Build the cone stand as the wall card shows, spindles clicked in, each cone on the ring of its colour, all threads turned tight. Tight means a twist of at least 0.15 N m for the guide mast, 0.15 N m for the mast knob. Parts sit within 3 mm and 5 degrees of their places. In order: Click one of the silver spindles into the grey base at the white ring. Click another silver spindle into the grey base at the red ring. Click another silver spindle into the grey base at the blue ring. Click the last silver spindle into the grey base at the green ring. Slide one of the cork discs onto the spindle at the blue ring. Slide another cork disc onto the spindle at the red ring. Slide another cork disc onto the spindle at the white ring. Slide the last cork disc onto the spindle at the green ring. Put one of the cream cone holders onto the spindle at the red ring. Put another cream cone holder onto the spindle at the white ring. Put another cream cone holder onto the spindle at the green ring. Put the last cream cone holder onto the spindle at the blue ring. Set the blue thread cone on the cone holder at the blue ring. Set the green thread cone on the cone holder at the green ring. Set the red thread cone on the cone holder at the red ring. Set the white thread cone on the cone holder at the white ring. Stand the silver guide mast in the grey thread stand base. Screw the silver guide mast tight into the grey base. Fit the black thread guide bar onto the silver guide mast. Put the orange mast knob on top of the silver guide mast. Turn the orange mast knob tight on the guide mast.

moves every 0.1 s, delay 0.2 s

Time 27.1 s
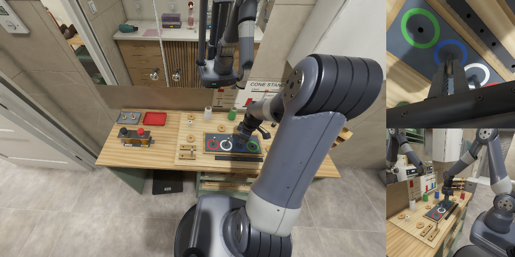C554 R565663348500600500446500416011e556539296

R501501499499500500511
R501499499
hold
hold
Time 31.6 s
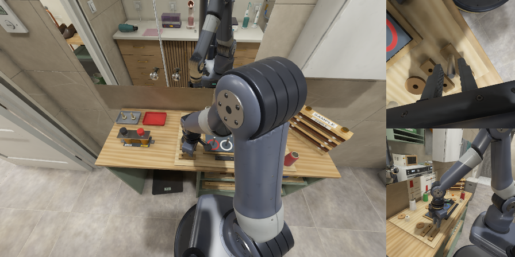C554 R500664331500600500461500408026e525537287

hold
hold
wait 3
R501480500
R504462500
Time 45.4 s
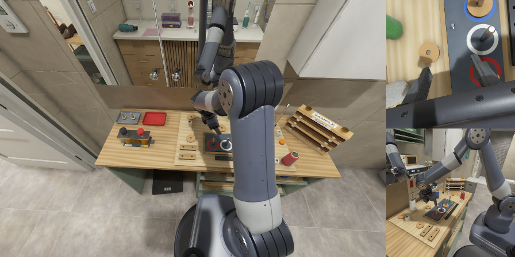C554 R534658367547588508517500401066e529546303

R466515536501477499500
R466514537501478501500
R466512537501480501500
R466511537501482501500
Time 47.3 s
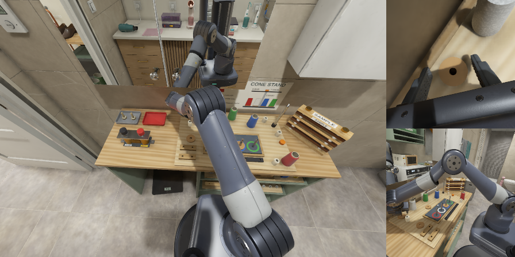C554 R500671403537584539573500432066e510572319

R499507498
R499513498
R499512498
R500505499
R500501499
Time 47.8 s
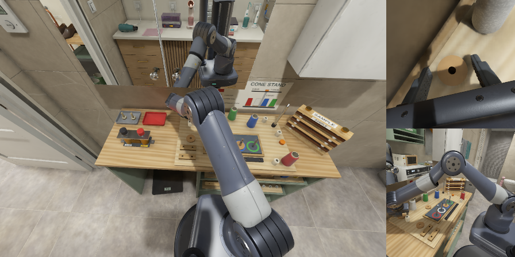C554 R499675403537584539573499432066e509575320

hold
R501499499500499500476
R501499499
hold
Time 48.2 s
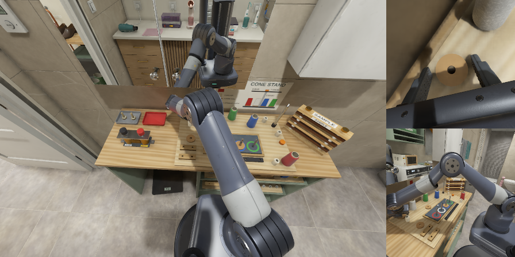C554 R499675403537584539573500432066e509575320

hold
hold
hold
hold
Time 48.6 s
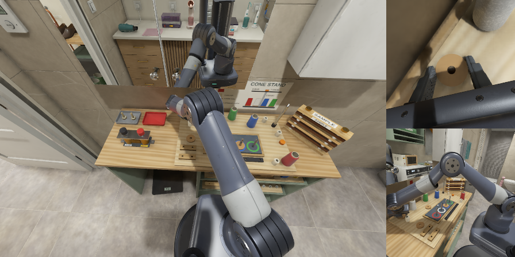C554 R499675403537584540573499432050e509575320

hold
R506492496
R514484491
R525480482
R533480472
R530480462
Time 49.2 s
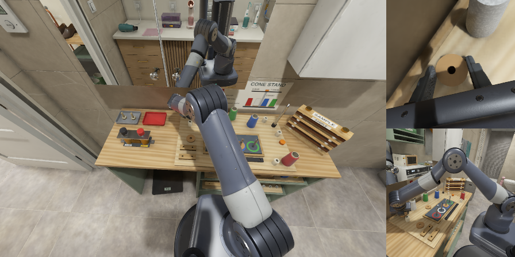C554 R503671400537584540574500432050e511571319

R523480455500501500500
R518478453
R517477454
R520476455
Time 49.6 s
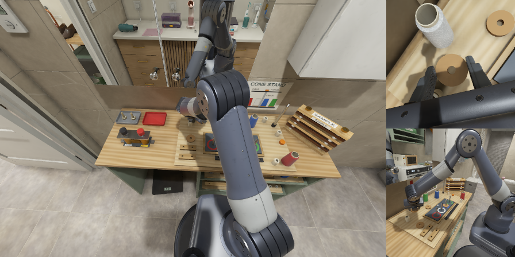C554 R516662382537584540573500432050e519551305

R522477457
R524480456
R523486456
R518494461
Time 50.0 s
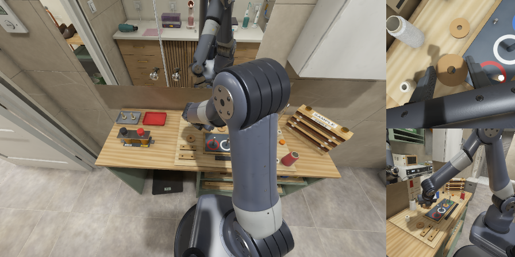C554 R524653365537584540573500432050e525541294

R511500470
R506501483
hold
hold
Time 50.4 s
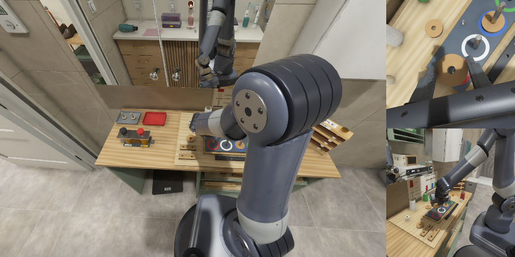C554 R530651350537584540573500432050e530533282

R500500500
hold
R500504500
R500507501
R500508500
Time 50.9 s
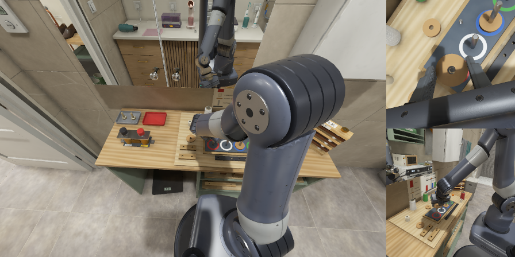C554 R530651350537584540573500432050e530534282

R500508499
R500511499
R501515500
R501521500
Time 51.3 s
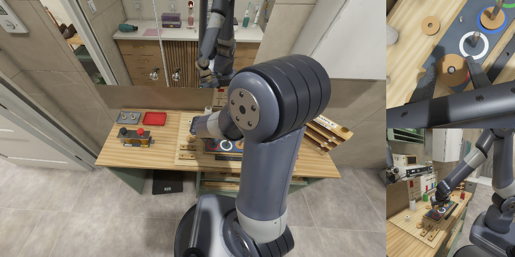C554 R530655350537584540573500432050e529535285

R501525499
R501527499
R501526499
R500517499
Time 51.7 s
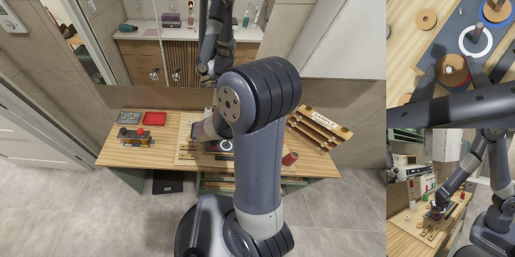C554 R530664350537584540573500432050e525539292

R500508499
hold
hold
R501500499500500500512
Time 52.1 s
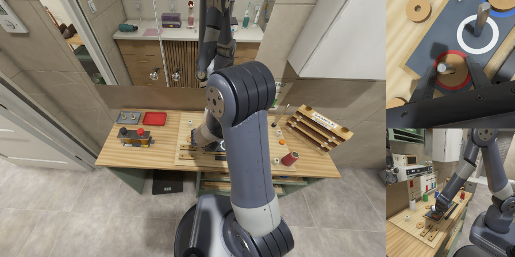C554 R530672350537584540573500432050e522544298

hold
R501500500
hold
hold
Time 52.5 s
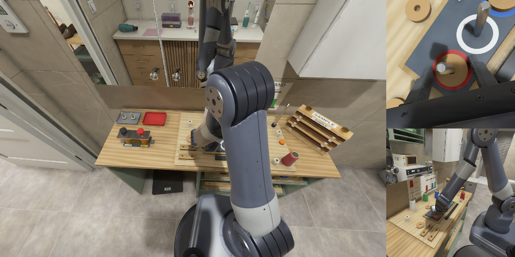C554 R530672350537584540573500432062e522544298

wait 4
R501500500
hold
hold
R499492499
R495485499499500501500
R479486496494500506500
R463492496489500511504
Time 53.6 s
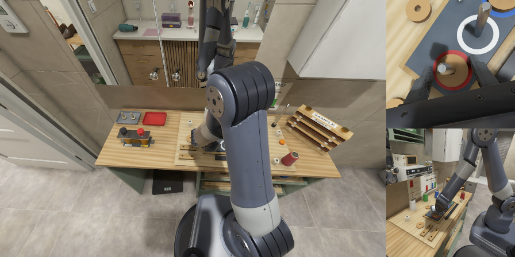C554 R530671350537584540573500432062e522544297

R457499502485500514500
R457505510482500517500
R460508518482500518500
R464508523484500517500
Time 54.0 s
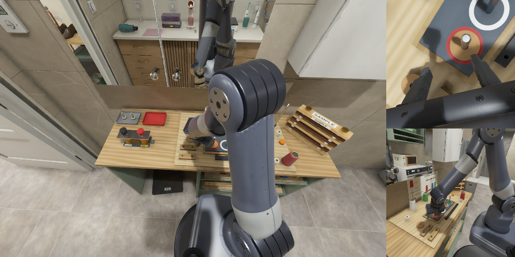C554 R516667349525593527573500432066e523541294

R473508522488500512500
R482507518492500508500
R492504509496500504500
R498501503
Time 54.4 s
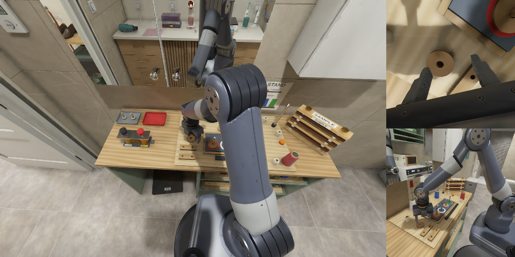C554 R500671359502600502573500432066e521551306

hold
hold
R501507498
R500514498
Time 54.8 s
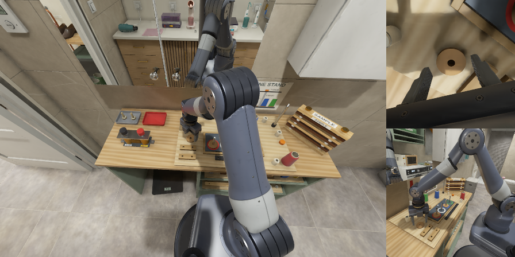C554 R498672361500600500573500432066e521552307

R500513499
R501506500
hold
R501500499
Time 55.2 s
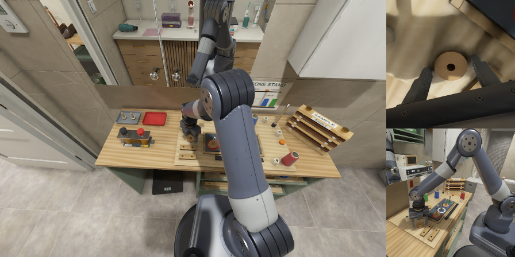C554 R498677360500600500573500432066e520554309

R500500499500500500476
hold
R501499499
hold
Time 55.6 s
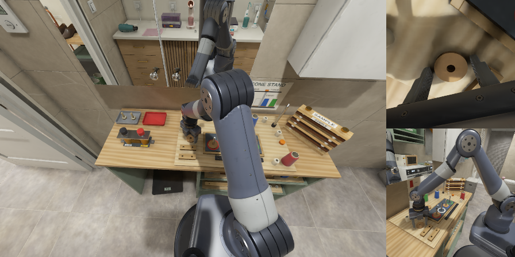C554 R498677360500600500573500432055e520555310

hold
hold
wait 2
R506486498
R513472497
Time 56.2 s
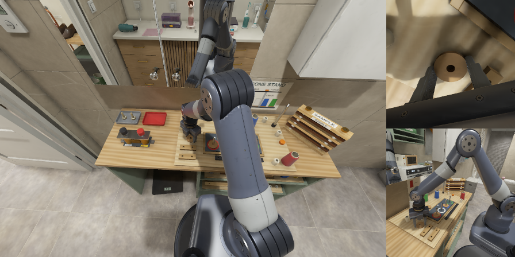C554 R498677360500600500573500432049e520554310

R524463495500500501500
R533461493
R539463491
R542466489
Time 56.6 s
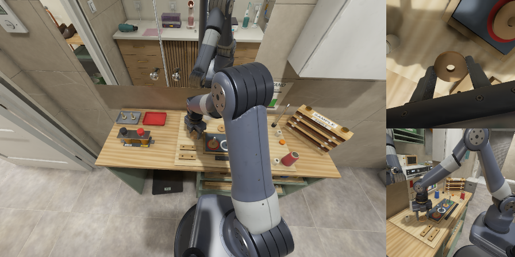C554 R506665359499600500573501432049e525548304

R546473487
R548482485
R551493484
R551501484
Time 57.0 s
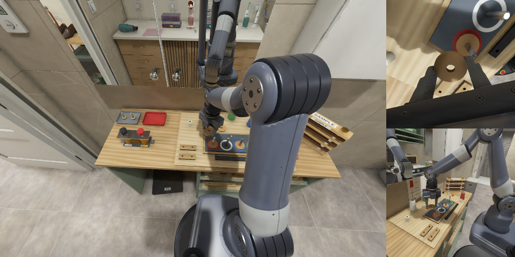C554 R527651354499600500573501432049e539537291

R543504487
R533504491
R519502495
hold
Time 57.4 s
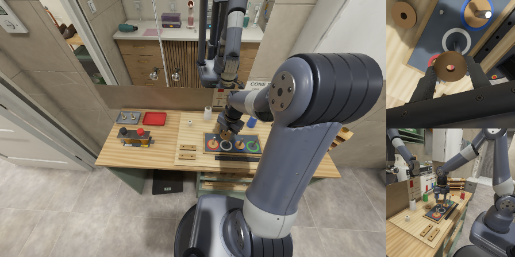C554 R544652348499600500573501432049e545535288

R500500499
hold
hold
hold
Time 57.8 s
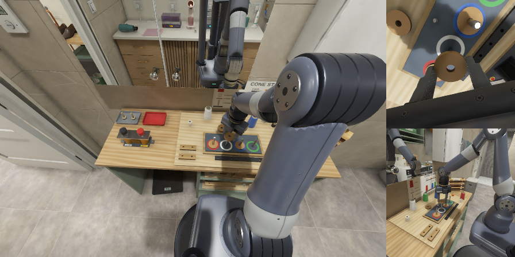C554 R547653348500600500573500432049e547535288

R500504500
R500507500
R501508499
R501508499
R500511499
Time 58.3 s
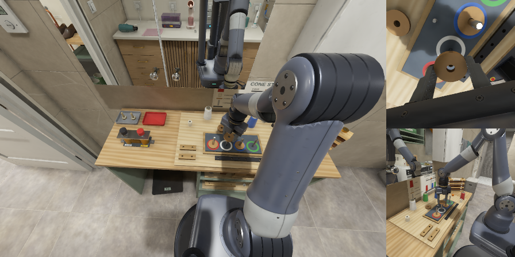C554 R547655348500600500573500432049e547535290

R500515499
R501521500501500500504
R501525499
R500527499500500500500
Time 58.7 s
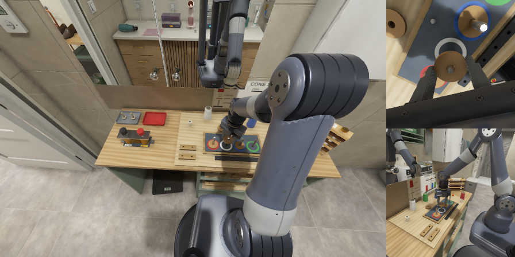C554 R547662348500600500573500432049e547538295

R500526499
R501518500
R501508500
hold
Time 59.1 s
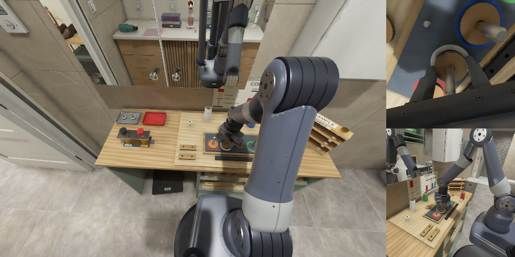C554 R547673348500600500573500432049e547543302

R500500499
hold
hold
R500500499500500500513
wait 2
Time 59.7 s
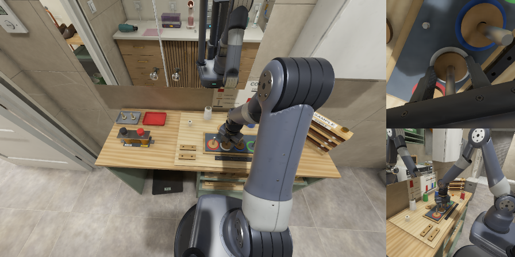C554 R547673348500600500573500432049e547543303

hold
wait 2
R501490503
R502482510501499499504
R504482529505495496500
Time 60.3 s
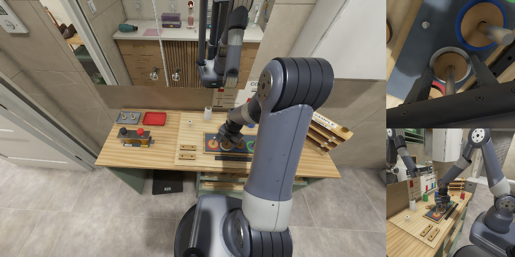C554 R547674348500600500573500432062e547543303

R504489546508491493500
R501498555511489491500
R498506553513490491500
R495511544510493494500
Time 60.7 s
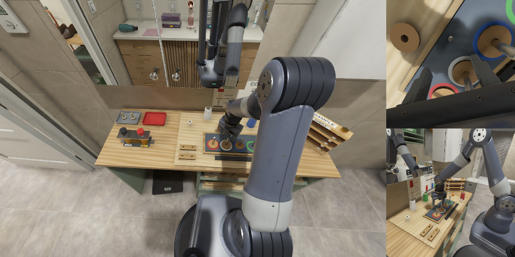C554 R548667363507599509579500439066e545545305

R494511531506498497500
R496507516503500498500
hold
hold
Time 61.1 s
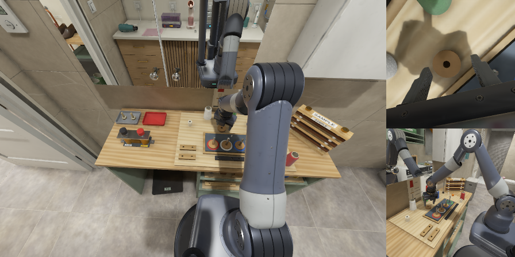C554 R547671379513597521584500446066e542551311

R501499499
R501501499
R500508499
R500514499
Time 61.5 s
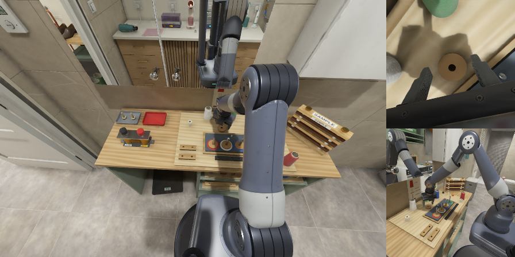C554 R546671381514597522584500446066e542551312

R500512499
R500505499
R500501499
hold
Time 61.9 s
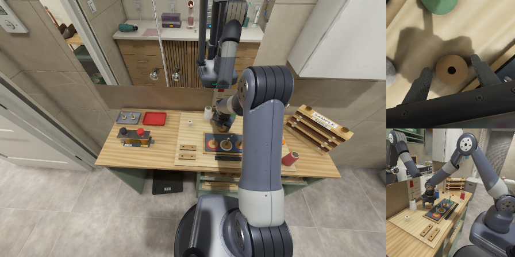C554 R546676380514597522584500446066e542554314

R501500499500500500476
hold
hold
hold
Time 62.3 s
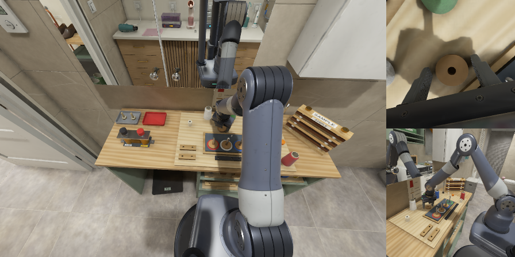C554 R546677380514597522584500446059e542554315

hold
hold
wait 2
R504487495
R509475490
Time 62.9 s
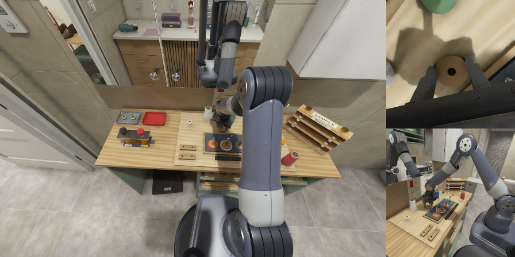C554 R546677380514597522584500446048e542554315

R518470480
R528473471
R534476468
R536478468
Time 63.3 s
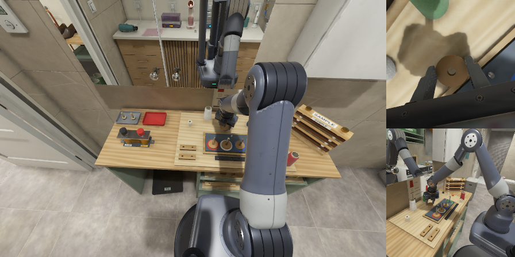C554 R552667374514597522584500446048e546545304

R537477469500500500500
R537475470
R537479470
R537485469
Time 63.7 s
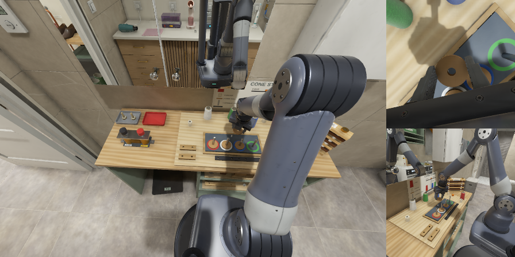C554 R566658362514597522584500446048e551538294

R531494474
R524500480
R513502489
hold
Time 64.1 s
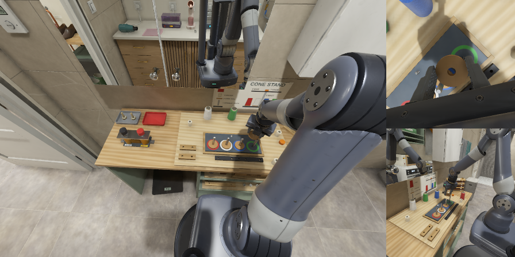C554 R582652349514597522584501446048e557533282

R500500499
hold
hold
hold
